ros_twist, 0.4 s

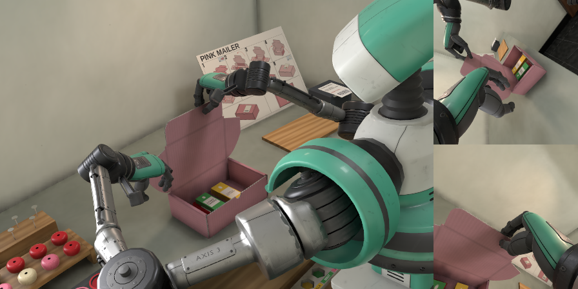R 581 -26 276, 48 1 -88, 88 0 48, 0, tips 15 38 124, 24 52 125, 7 53 125, -10 40 58, -21 40 53. L 518 207 167, 35 -20 -92, 11 98 -17, 36, tips 15 -21 124, 24 -72 125, 6 -73 125, -10 -40 66, -21 -39 59. Base. Camera -283 690 808, 65 -57 -50, -69 -72 -9

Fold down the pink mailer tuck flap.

right_twist: {linear: {x: -0.065, y: 0.000, z: -0.037}, angular: {x: -0.01, y: -0.70, z: -0.02}}
right_gripper: {position: 0.000}
right_thumb: {thumb_x: 0.000, thumb_y: 0.000, thumb_z: 0.000}
right_index: {index_x: 0.000, index_y: 0.000, index_z: 0.000}
right_middle: {middle_x: 0.000, middle_y: 0.000, middle_z: 0.000}
right_ring: {ring_x: -0.001, ring_y: 0.002, ring_z: -0.004}
right_little: {little_x: -0.001, little_y: 0.002, little_z: -0.002}
left_twist: {linear: {x: 0.000, y: 0.000, z: 0.000}, angular: {x: 0.00, y: 0.00, z: 0.00}}
left_gripper: {position: 0.036}
left_thumb: {thumb_x: 0.000, thumb_y: 0.000, thumb_z: 0.000}
left_index: {index_x: 0.000, index_y: 0.000, index_z: 0.000}
left_middle: {middle_x: 0.000, middle_y: 0.000, middle_z: 0.000}
left_ring: {ring_x: 0.000, ring_y: 0.000, ring_z: 0.000}
left_little: {little_x: 0.000, little_y: 0.000, little_z: 0.000}
cmd_vel: {linear: {x: 0.000, y: 0.000}, angular: {z: 0.000}}
